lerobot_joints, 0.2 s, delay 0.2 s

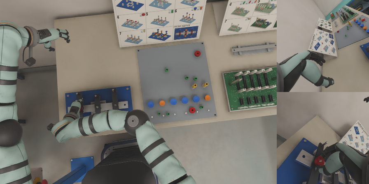R joints 87 -2 -87 73 83 -111 152, 438 140 59, 1 1 -100, 95 -32 0, 22, tips 12 22 104, 20 57 105, 5 56 105. L joints 91 31 -43 35 118 -94 -12, 662 123 296, 0 0 -100, -49 87 0, 50, tips 13 -8 105, 20 -71 106, 5 -71 106. Torso joints 300. Base. Camera 308 -125 1042, 17 -2 -99, -15 -99 0
{"right_j1.pos": 87.1, "right_j2.pos": -1.6, "right_j3.pos": -87.3, "right_j4.pos": 73.2, "right_j5.pos": 83.0, "right_j6.pos": -110.6, "right_j7.pos": 151.8, "right_grip.pos": 27, "right_thumb_x.pos": 11.6, "right_thumb_y.pos": 22.2, "right_thumb_z.pos": 104.3, "right_index_x.pos": 19.9, "right_index_y.pos": 57.4, "right_index_z.pos": 105.1, "right_middle_x.pos": 5.3, "right_middle_y.pos": 55.8, "right_middle_z.pos": 104.8, "left_j1.pos": 90.9, "left_j2.pos": 31.0, "left_j3.pos": -42.9, "left_j4.pos": 35.2, "left_j5.pos": 118.1, "left_j6.pos": -94.5, "left_j7.pos": -12.3, "left_grip.pos": 62, "left_thumb_x.pos": 12.6, "left_thumb_y.pos": -8.1, "left_thumb_z.pos": 104.6, "left_index_x.pos": 20.3, "left_index_y.pos": -70.6, "left_index_z.pos": 105.5, "left_middle_x.pos": 5.4, "left_middle_y.pos": -70.7, "left_middle_z.pos": 105.6, "t1.pos": 300.4, "forward.pos": 0.0, "left.pos": 0.0, "turn_left.pos": 0.0}

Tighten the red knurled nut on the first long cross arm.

{"right_j1.pos": 85.9, "right_j2.pos": 2.6, "right_j3.pos": -87.4, "right_j4.pos": 79.2, "right_j5.pos": 75.0, "right_j6.pos": -101.9, "right_j7.pos": 137.3, "right_grip.pos": 32, "right_thumb_x.pos": 11.2, "right_thumb_y.pos": 20.0, "right_thumb_z.pos": 104.3, "right_index_x.pos": 20.0, "right_index_y.pos": 59.8, "right_index_z.pos": 104.9, "right_middle_x.pos": 5.2, "right_middle_y.pos": 58.1, "right_middle_z.pos": 104.7, "left_j1.pos": 91.0, "left_j2.pos": 30.9, "left_j3.pos": -42.9, "left_j4.pos": 35.1, "left_j5.pos": 118.1, "left_j6.pos": -94.5, "left_j7.pos": -12.3, "left_grip.pos": 62, "left_thumb_x.pos": 12.7, "left_thumb_y.pos": -7.8, "left_thumb_z.pos": 104.6, "left_index_x.pos": 20.3, "left_index_y.pos": -71.2, "left_index_z.pos": 105.5, "left_middle_x.pos": 5.4, "left_middle_y.pos": -71.2, "left_middle_z.pos": 105.7, "t1.pos": 300.4, "forward.pos": 0.0, "left.pos": 0.0, "turn_left.pos": 0.0}
